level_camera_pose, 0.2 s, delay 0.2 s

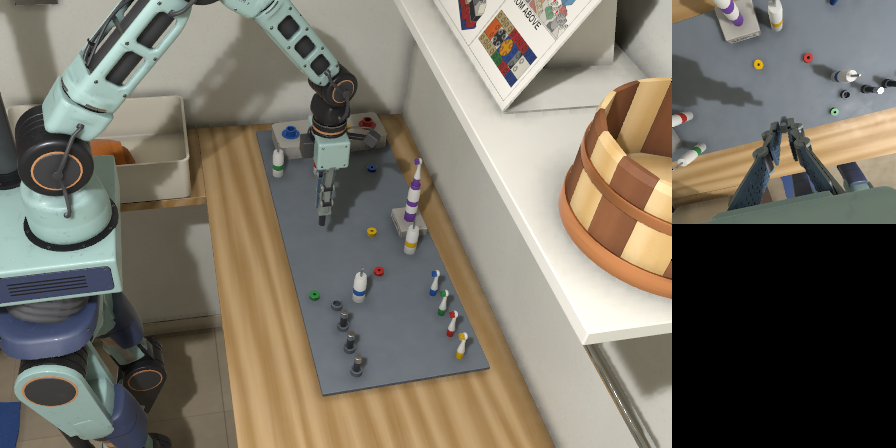R 39 989 1093, 0 100 -1, 23 -1 -97, 13. Base. Camera 1132, 4 69 72, 100 -6 0
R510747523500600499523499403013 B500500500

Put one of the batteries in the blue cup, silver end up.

R504744547500600499523500403009
